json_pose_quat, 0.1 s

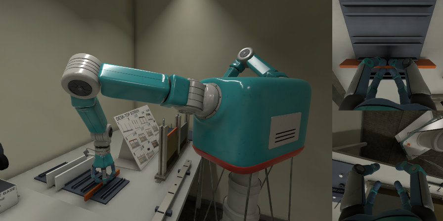R 382 -197 148, 0 0 -100, -16 99 0, 49, tips 0 -31 123, 32 0 123, 0 31 123, -31 0 123. L 305 501 34, 0 0 -100, 99 -14 0, 10, tips 0 12 121, 12 0 120, 0 -12 120, -12 0 121. Base. Camera -404 637 477, 84 -51 -19, -51 -86 3
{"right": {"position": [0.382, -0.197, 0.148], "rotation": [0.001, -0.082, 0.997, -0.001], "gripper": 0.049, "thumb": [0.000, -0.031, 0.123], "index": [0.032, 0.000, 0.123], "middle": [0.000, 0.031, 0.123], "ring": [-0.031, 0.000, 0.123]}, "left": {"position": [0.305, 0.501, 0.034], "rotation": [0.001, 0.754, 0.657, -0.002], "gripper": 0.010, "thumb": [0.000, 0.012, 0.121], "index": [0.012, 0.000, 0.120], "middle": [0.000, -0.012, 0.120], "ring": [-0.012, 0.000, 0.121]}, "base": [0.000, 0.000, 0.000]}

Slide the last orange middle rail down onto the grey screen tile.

{"right": {"thumb": [0.000, -0.032, 0.123]}, "left": {"gripper": 0.000, "thumb": [0.000, 0.001, 0.116], "index": [-0.004, 0.000, 0.111], "middle": [0.000, 0.003, 0.112], "ring": [0.004, 0.000, 0.112]}}
